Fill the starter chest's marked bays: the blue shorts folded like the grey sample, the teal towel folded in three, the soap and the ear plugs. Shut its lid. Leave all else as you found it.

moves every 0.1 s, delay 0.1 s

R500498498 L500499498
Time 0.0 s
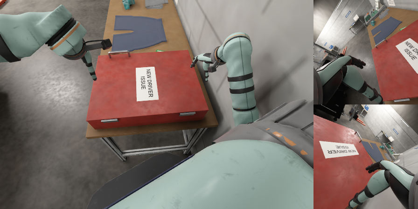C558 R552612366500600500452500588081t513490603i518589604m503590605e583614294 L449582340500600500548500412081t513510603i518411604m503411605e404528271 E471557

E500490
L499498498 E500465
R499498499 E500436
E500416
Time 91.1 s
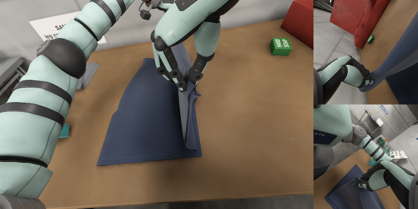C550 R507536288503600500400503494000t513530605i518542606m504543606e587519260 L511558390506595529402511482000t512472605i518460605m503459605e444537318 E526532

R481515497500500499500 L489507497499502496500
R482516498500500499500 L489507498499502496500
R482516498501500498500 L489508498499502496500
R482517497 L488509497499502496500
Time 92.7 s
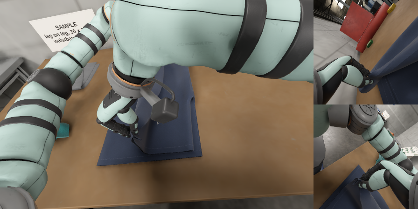C550 R481562286511599501401511494000t513530605i518542606m504543606e568529269 L496573389526594523405529489000t512472605i518460605m503459605e428551316 E526532

hold
hold
hold
L501498498
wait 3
R501498498 L501497498
R503498498 L503497498 B499502500
R505498499 L505498498 B498504500
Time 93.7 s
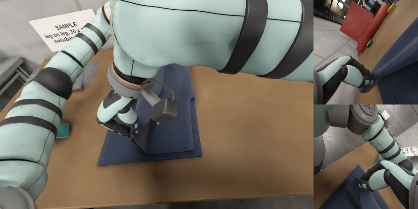C550 R481562286511599501401511494000t513530605i518542606m504543606e568529269 L496572389526594523405529489000t512472605i518460605m503459605e428551316 E526532

R505498499 L506498499 B497505500
R508498499 L508498499 B496507500
R511499499 L510498498 B496509500
R512499499 L511498498 B495510500
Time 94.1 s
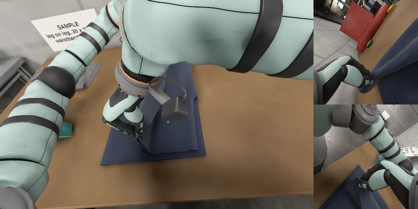C550 R485562287511599501401511494000t513530605i518542606m504543606e571530269 L500573389526594523405529489000t512472605i518460605m503459605e431551317 E526532

R513499499 L513498499 B494511500
R514498499 L514498499 B494512500
R514498499500500499500 L514498498 B493513500
R515498500 L515498499 B493514500
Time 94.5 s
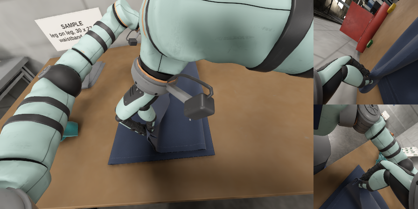C550 R491562287511599501401511494000t513530605i518542606m504543606e576530267 L506573390526594522405529489000t512472605i518460605m503459605e435550318 E526532

R515498499 L515497499 B493514500
R516499499 L516498499 B493514500
R516499499 L516498498 B493514500
R515498499 L514498498 B493513500
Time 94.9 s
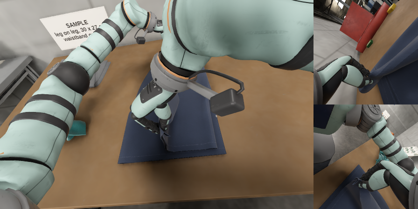C550 R498562287511599501401511494000t513530605i518542606m504543606e582531265 L513573390526594522405529489000t512472605i518460605m503459605e442550318 E526532

R513498499 L513498498 B494512500
R513498499 L513497498 B494511500
R512499500 L512498499 B495510500
R510499499 L509498498 B496508500
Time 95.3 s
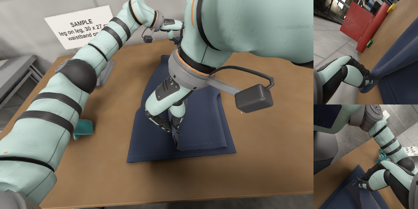C550 R503562288511599501401511494000t513530605i518542606m504543606e586532264 L518573391526594522405529489000t512472605i518460605m503459605e447549319 E526532

R508498499 L508498498 B496507500
R506498498 L506498498 B497505500
R503498498 L503497497 B498503500
hold
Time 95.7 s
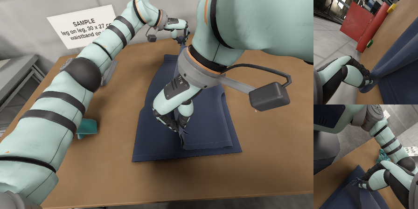C550 R506562288511599501401511494000t513530605i518542606m504543606e589532263 L521572391526594523405529489000t512472605i518460605m503459605e450549319 E526532

L501498498
hold
hold
hold
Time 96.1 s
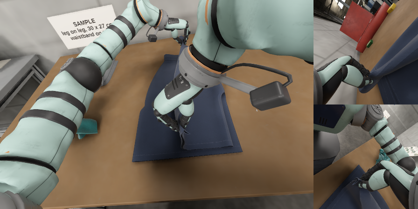C550 R506562288511599501401511494000t513530605i518542606m504543606e588532263 L521572391526594523405529489000t512472605i518460605m503459605e450549319 E526532

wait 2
R505494498501500501500 L503496497501500501500
R510490498503500501500 L506493497502499502500
R516485497504500501500 L509490496504498503500
R519481497505500502500 L511489496505498503500
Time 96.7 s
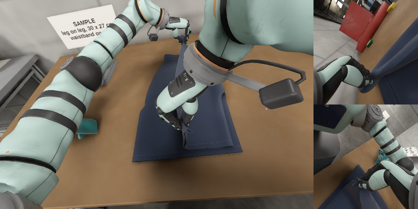C550 R508559288510599504401511495000t513530605i518542606m504543606e592531260 L522571391524594525404527489000t512472605i518460605m503459605e450547319 E526532

R522479497506500502500 L512488496505497503500
R523478497507500502500 L513487496505497504500
R523478497507501502500 L513486497505497505500
R524478497506500502500 L513487497505497504500
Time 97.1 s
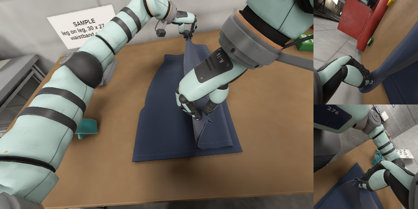C550 R518550288507599514400507496000t513530605i518542606m504544606e601528254 L527567390517593532403522487000t512472605i518460605m503459605e454543319 E526532

R524477497506500502500 L513487496505498504500
R523477498507500502500 L513487496505498504500
R523477498507500502500 L513487497506497504500
R523478497506501502500 L512487497506497505500
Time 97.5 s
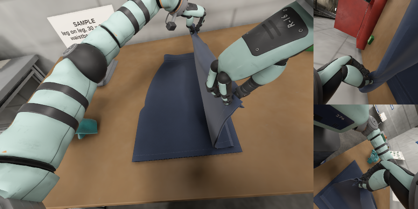C550 R528541288503597524400504497000t513530605i518542606m504544606e608526247 L533562390509591540403517484000t512472605i518460605m503459605e458539318 E526532

R523478497506501502500 L513487497505497505500
R523478498507500502500 L512488497505497504500
R520480498506500502500 L511489497505498503500
R516483497505500502500 L508490497504498503500
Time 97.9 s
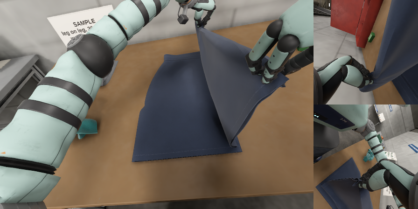C550 R537533287500595532400501498000t513530605i518542606m504544606e612526241 L538557390502589546402512482000t512472605i518460605m503459605e463536317 E526532

R512487498503500501500 L506492497503498503500
R508490498502500500500m500485491 L504495498
R504494498502500500500
R500497499 L499498498501500500500
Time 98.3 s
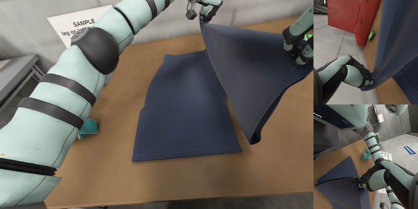C550 R544527287498593537400499498000t513530605i518542606m504544606e615525237 L542554390498587549402509480000t512472605i518460605m503459605e468533316 E526532

R497502499499500500500 L496500499
R494506499498500499500 L494502499499501498500
R490510499497500498500 L492505498498502497500
R485512499497500498500 L490506498497503496500
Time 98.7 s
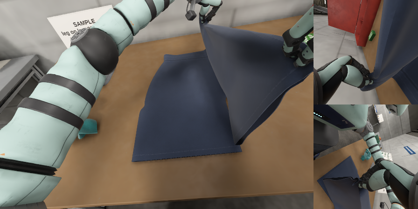C550 R542529287499593536400499498000t513530605i518542606m504544606e614526239 L540555390499587549402510481000t512472605i518460605m503459605e465534317 E526532

R482514499497500498500 L488507499497503496500
R481516499496500498500 L488508499497503496500
R480517499496500498500 L488508499496503495500
R480517499496500498500 L488508498496503495500
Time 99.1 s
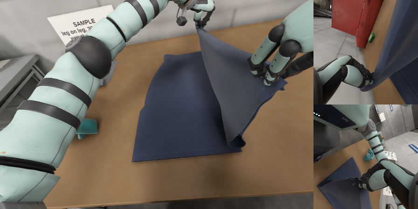C550 R535537287502595530400503498000t513530605i518542606m504544606e611527244 L536559390507589544402515484000t512472605i518460605m503459605e459539318 E526532

R481516499496500498500 L488508498496503496500
R481516499496500498500 L488508498496503495500
R481517498496500498500 L488508499496502495500
R481517498496500498500 L488508499497502496500
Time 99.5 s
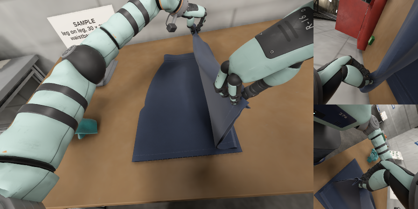C550 R526545287505597524400506498000t513530605i518542606m504544606e606528250 L531564390515591539403522487000t512472605i518460605m503459605e453543319 E526532

R481516499496500498500 L488507498497503496500
R481517499496500498500 L489508498496503495500
R481517499496500498500 L489508498496503495500
R482517499496500498500 L489508499496503496500
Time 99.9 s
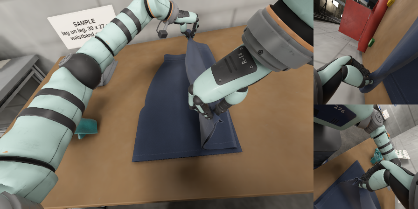C550 R518554287509598517400509497000t513530605i518542606m504544606e599530255 L527568390523592533404528490000t512472605i518460605m503459605e449548319 E526532

R482516499496500498500 L489508499497503496500
R481516499496500498500 L489508498497503495500
R481517499496500498500 L489507498496503495500
R481517498496500498500 L489508498496503496500
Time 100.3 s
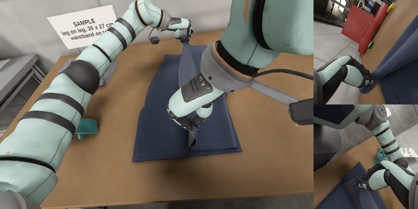C550 R510562287512599510401513496000t513530605i518542606m504544606e592532261 L522572390531591526406534493000t512472605i518460605m503459605e446551319 E526532

R482517498496500498500 L490508498497503496500
R482516499496500498500 L490507498497502496500
R484514499497500498500 L491506498497502496500
R487511499498500499500 L492505498497502496500
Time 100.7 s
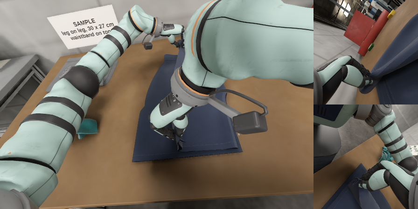C550 R502570287516599504401516495000t513530605i518542606m504544606e584535265 L518576390537590520408539494000t512472605i518460605m503459605e445555318 E526532

R490509498498500499500 L494504498498502498500
R494506498 L496502497499501499500
R497502498
R499499499500500500500
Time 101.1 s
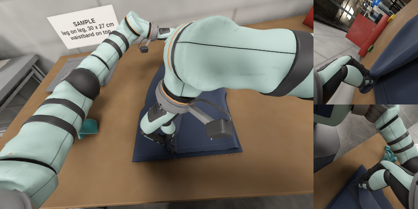C550 R498574286518598501402518495000t513530605i518542606m504544606e581536267 L515579390541590517409542495000t512472605i518460605m503459605e445556318 E526532

hold
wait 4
L500498497
hold
hold
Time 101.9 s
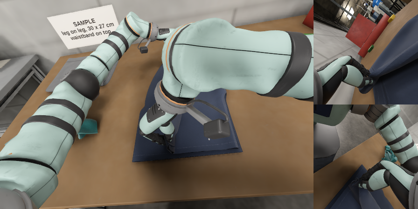C550 R498574287518598501402518495000t513530605i518542606m504544606e581536267 L515579390541590517409542495000t512472605i518460605m503459605e445556318 E526532

hold
R498501498500500501500 L499499497499500502500
R496504498500500502500 L497501497499500504500
R493506498500500503500 L496502497500501506500
R491508498500500503500 L495504497500500508500
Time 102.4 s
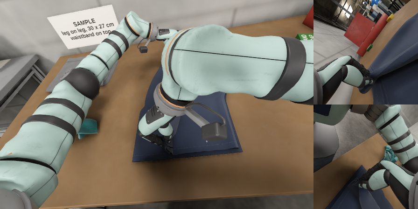C550 R495576286515599501401515495000t513530605i518542606m504544606e580539267 L514580390536592516407537495000t512472605i518460605m503459605e445554318 E526532

R490510498500500504500 L494505497500500510500
R489511498500500505500 L493505497500500511500
R489511498500500504500 L493505497500500511500
R489511498500500504500 L493505497500500511500
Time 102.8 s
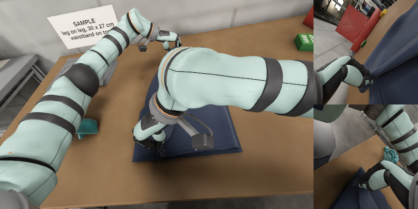C550 R490581286509600500401509495000t513530605i518542606m504544606e578545268 L511584390521597515403522495000t512472605i518460605m503459605e446552319 E526532

R489511498500500505500 L493505497499500511500
R489511498500500505500 L493506496499500510500
R491510498500500504500 L495505496500500509500
R492508498500500503500 L495504497500500508500
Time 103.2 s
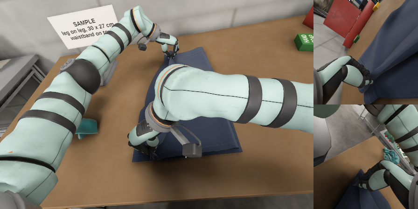C550 R485587286503600500400503495000t513530605i518542606m504544606e576551268 L507587389507599514400507495000t512472605i518460605m503459605e449549319 E526532

R494505498501500502500 L496502497500500507500i496526483
R496503498501500502500 L497500497500500505500
R498501498
L499499497
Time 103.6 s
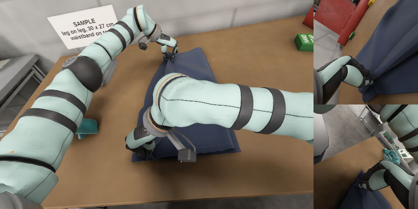C550 R483589286500600501400500495000t513530605i518543606m504544606e575554268 L506588389500599514400500495000t512472605i518460605m503459604e451548319 E526532

hold
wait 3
R499500499t506541475m500485491 Lt506457475m501513492
R498500499t504531484i498482490m500492494 L498499497t504467484i498516491m501505496
R497500498t501507496i499502498m499506498 L497499497t502491496i500496499m500491500
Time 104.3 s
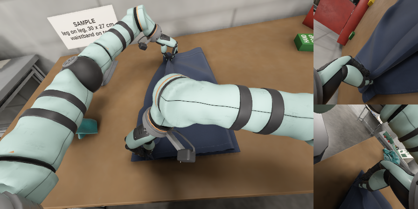C550 R483589286500600501400500495000t513530605i518543606m504544606e575554269 L505589389499599514400500495000t512472605i518460605m504459605e450548319 E526532

R497500498t500489500i500516501m499516500 L496499497t501509500i500481501m500482501
R497500499t500485500i500519500m499516500 L496499497t501512500i500480501m499484501
R497500499t500483500i500517499m499513500 L497499497t500515500i499481499m499485500
R497499498t500492500i500507499m500505500 L497498497t500507500i500492500m500494500
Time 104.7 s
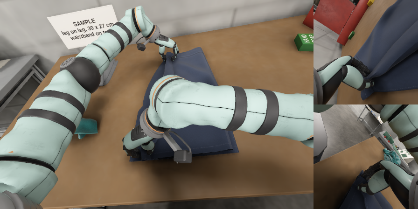C550 R481590286500600500400500495029t513519605i518561606m503560605e574554269 L504589389499599514400500495028t513481605i518440606m503441605e449548319 E526532

R496498498500500500500t500498500i500501500m500501500 L496498496t500502500i500498500
R494498499t500501500i500498500 L494498496t500499500i500502500
R492499498 L491498497i500502500
R490499498i500499500 L489498497
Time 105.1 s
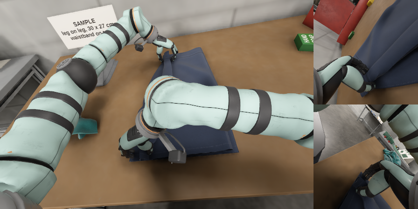C550 R479590285500600500400500495032t513517604i518561605m503561605e571554269 L501589389499599514400500495032t513483605i518439605m504438605e445549319 E526532

R488498498 L488498496
R486498498 L485498497
R485498498t500501500 L485498497
R484498498 L485497496
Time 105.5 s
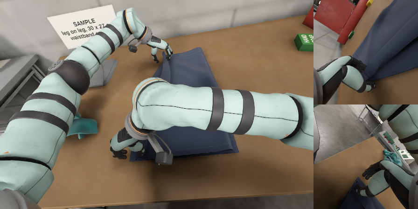C550 R472590285500600500400500495032t513517604i518561605m503561605e565553271 L495589389500599514400500495031t513483605i518439605m504438605e440549318 E526532

R485496498 L485496496
R486492498 L485492497
R487488498 L486488497
R489483498 L489482497
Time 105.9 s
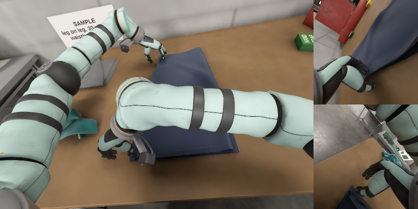C550 R466587285500600500400500495031t513518604i518561605m503561605e559551271 L489586388500599514400500495031t513483605i518439605m504438605e434548317 E526532

R491478498 L491477497
R495473498 L495473498
R498472498 L497472498
R499476499 L499475497
